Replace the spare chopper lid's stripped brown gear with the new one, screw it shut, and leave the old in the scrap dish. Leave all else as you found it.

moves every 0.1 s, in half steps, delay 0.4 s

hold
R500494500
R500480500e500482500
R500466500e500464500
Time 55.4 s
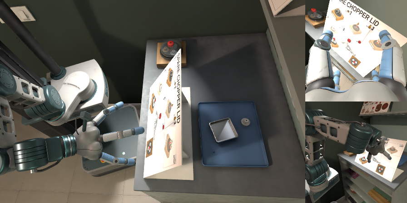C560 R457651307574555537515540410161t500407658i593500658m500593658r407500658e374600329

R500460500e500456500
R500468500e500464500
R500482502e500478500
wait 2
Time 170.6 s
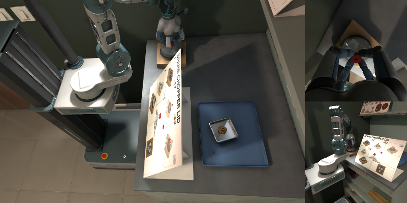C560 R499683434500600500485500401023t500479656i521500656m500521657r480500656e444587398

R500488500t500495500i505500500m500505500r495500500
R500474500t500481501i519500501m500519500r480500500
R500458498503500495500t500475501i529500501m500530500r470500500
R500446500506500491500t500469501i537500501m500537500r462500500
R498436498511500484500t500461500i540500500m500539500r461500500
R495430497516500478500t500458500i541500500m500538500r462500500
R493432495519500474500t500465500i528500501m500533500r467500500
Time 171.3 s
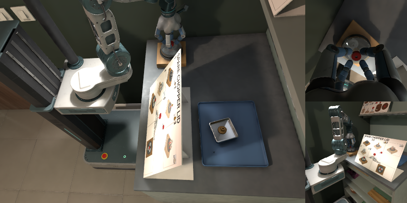C560 R499679434500600500484500401046t500467657i532500657m500532657r468500657e442587398

R493436497521500471500t500480499i518500500m500522499
R493440497521500471500t500493499i510500499
R493442495521500471500
R489442494521500471500r499500500
R482444493521500473500
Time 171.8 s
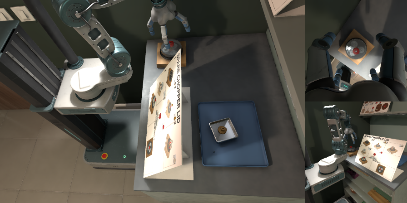C560 R498661434520597514486517402158t500410658i586500659m500587658r413500658e427589387

R473450489518500476500
R465462487516500478500
R463476487511500484500
R469488488506500491500
R482496493
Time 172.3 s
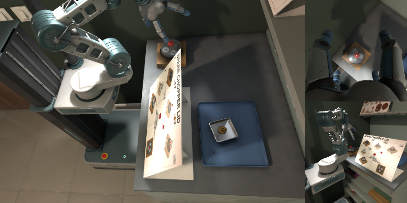C560 R495645433545584532493539408161t500407657i594500658m500593657r407500658e408598374

R496498499500500500500
R500500500500500500500
hold
hold
hold
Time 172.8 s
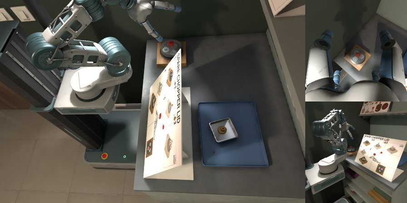C560 R488640430554575538498546411161t500407657i594500658m500593657r407500658e396612367

hold
hold
hold
hold
hold
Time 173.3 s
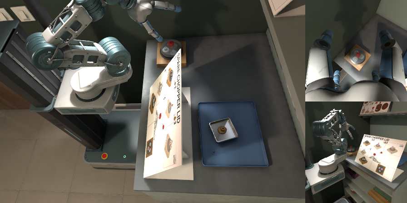C560 R488640430554575538498546411161t500407657i594500658m500593657r407500658e396612367

hold
hold
hold
hold
hold
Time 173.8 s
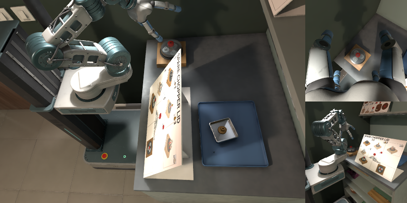C560 R488640430554575538498546411161t500407657i594500658m500593657r407500658e396612367

done
